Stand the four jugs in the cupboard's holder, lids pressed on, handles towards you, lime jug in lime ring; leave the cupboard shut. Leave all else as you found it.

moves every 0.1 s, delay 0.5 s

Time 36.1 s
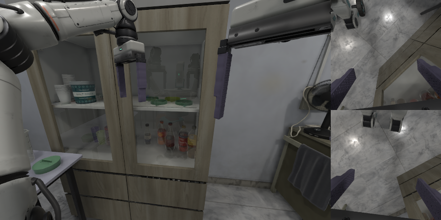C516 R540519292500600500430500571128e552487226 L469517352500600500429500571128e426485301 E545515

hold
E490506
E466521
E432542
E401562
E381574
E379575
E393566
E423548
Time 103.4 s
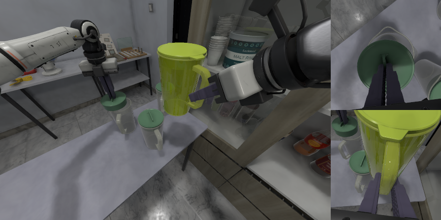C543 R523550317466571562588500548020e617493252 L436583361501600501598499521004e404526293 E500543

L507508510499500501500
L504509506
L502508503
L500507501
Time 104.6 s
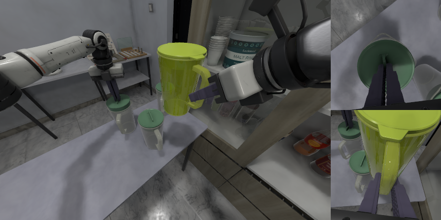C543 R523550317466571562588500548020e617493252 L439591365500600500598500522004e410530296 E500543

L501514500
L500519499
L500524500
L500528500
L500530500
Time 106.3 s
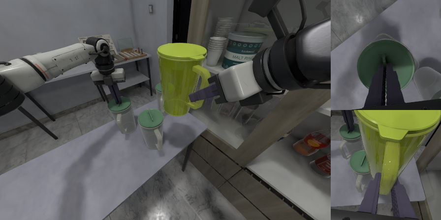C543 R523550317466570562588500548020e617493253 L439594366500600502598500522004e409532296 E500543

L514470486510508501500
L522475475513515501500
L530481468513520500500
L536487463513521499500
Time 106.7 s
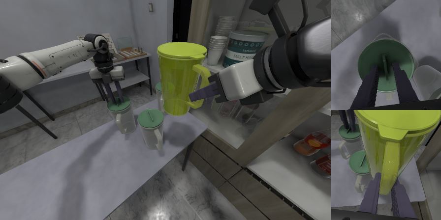C543 R523549317466571562588500548020e617493252 L439590365500600500598500521040e410529296 E500543

L539492461513520499500
L540499460513515500500
L541505461512507501500e499497499
L540511462511499500500e511494507
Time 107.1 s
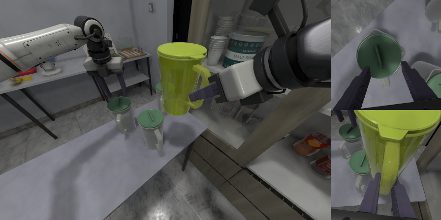C543 R523549317466571562587500548020e617493252 L446578357500599516600499504064e397524288 E500543

L539516463510493500500
L538520464510488500500
L537522465510483500500
L536524466509480499500
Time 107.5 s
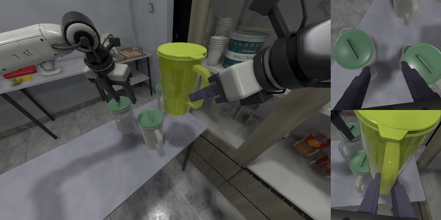C543 R523549317466571562588500548020e617493252 L463575340506593536598502479064e392523284 E500543

L535527467509478499500e583497523
L533531469510477499500e594485510
L531533473511476499500e598487497
L521533484510480499500e575505493
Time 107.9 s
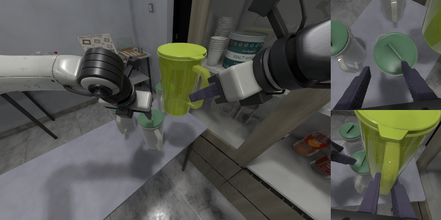C543 R523550317466571562588500548020e617493252 L480583324499586552600505493064e409522294 E500543

L511531496508487500500e545517495
L504521501504494499500e520515498
L501507501501498499500
hold
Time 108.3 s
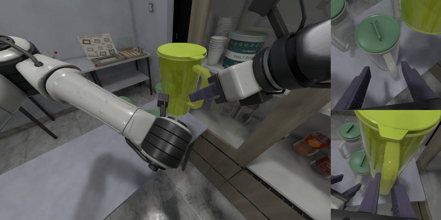C543 R523550317466571562588500548020e617493252 L495595310481577561596503527064e450518299 E500543

hold
L495513509499501500500
L488525519499501501500
L486529524
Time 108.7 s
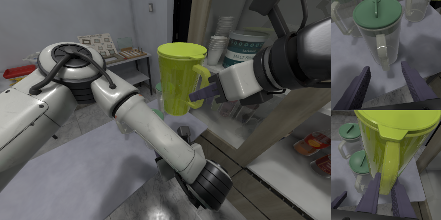C543 R523549317466571562588500548020e617493252 L499606308470570565590499543064e462524298 E500543

L487528523
L490522518499501500500
L493516513
L497508507
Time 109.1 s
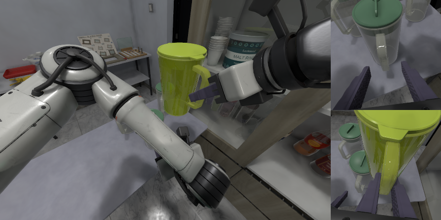C543 R523550317466571562588500548020e617493252 L498610311470571564590499543064e460526299 E500543

hold
hold
L500500499500500500460
L500500500500500500460
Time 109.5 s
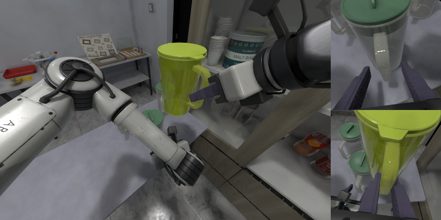C543 R523550317466571562588500548020e617493252 L493621320470571564591500542064e455531300 E500543

L500500500500500500460
L500500500500500500460
L500500500500500500470
hold
hold
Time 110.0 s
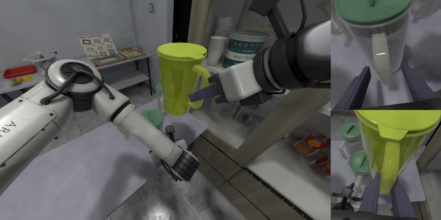C543 R523550317466571562588500548020e617493252 L492622321470571564591500542051e455531301 E500543

hold
hold
hold
R507493504501502500500 L499483500500501500500
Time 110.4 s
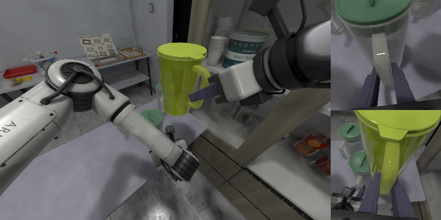C543 R523550317466571562588500548020e617493252 L492622321470571564591500542021e455531301 E500543

R514486508500504500500 L498464501500503500500
R519481510500504500500e510512497 L494451503501505500500
R521479513501504500500e511514497 L490446504501506500500
R522479514501503501500 L488444505500507500500
R522477513501503501500 L486445506500508501500e462460486
R522477513501503500500 L484445506501509501500e458463481
